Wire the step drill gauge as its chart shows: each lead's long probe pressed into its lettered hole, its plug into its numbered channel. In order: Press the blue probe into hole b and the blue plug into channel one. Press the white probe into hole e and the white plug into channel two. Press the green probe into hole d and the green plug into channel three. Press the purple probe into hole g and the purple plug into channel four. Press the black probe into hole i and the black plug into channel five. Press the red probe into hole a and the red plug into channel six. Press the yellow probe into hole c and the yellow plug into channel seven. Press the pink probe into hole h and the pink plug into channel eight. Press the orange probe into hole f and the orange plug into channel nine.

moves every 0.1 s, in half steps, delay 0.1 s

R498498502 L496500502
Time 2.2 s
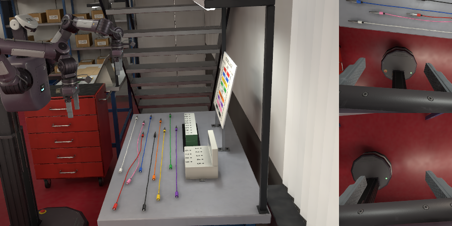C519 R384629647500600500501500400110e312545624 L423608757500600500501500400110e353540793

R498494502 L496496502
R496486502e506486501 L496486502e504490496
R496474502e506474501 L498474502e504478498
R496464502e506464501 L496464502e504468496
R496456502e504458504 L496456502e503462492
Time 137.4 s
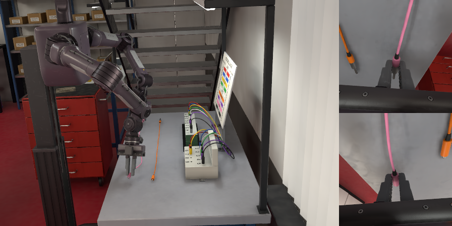C519 R448685603491591460598500478012e438573581 L450685779499591541400500499012e426571797

R533388506521518494500e459432442 L530388460478478498500
R538390500529530491500e445428440 L537390456469466495500
R542396497533536488500e433438439 L541396453465458494500
R546406497532540484500 L543406455465454492500
R548416497528544483500 L545416457469450489500
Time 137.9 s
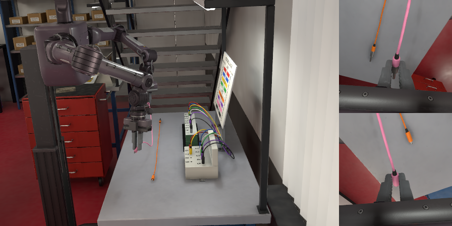C519 R459656604493599486589500455012e425555565 L460656768495599515405500470012e417558804

R550426494524546485500 L549426456474448487500
R551432492519546486500 L552432458478446486500
R555438492515548486500e485496496 L554438458483444488500e511482495
R555444492511550487500e492484497 L553444456487442487500
R557452492509550487500 L557450453490442487500
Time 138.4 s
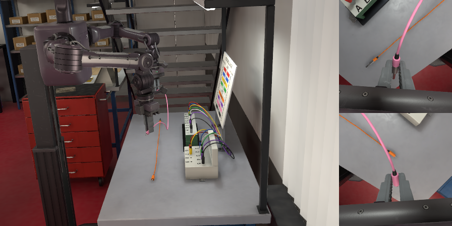C519 R474637602506600506560501420012e412551557 L475636756506600494433500426012e414553806

R562456495508550485500 L559456451492442487500e541488475
R566466501508548483500 L568464442492444483500
R573480504506544479500 L575476431492448479500
R572504516507530471500 L575494415491464471500
R568528531508514461500 L571514399492482461500
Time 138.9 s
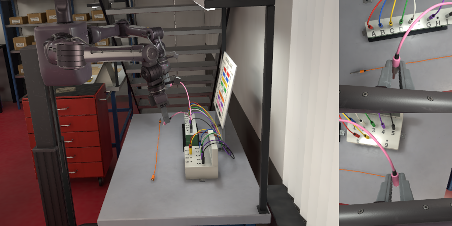C519 R495629603529596507518502402012e414550559 L496628736530595494480500402012e429552797

R549552543509504451500 L554532393490494451500e536528466
R528564551510500445500 L536544395490498443500
R512564551508500449500 L520546411490500447500
R507560545507500455500e492550499 L512546428491502457500e508562483
R509562543507498459500e503562508 L515548436492502461500e510560479
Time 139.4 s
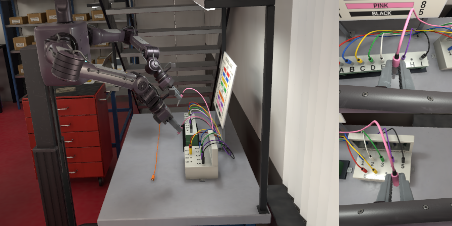C519 R504644614564575512516502401012e410557557 L507638711566574489483500401012e435561790

R515576543506500463500 L523562439494500462500e527548455
R521586542504500467500 L529572440494500466500e544538427
R526580533502498478500 L533568456498500478500e540534425
R529568521 L533558474501502490500e526532441
R521544512500500496500 L525540489500502496500e512522464
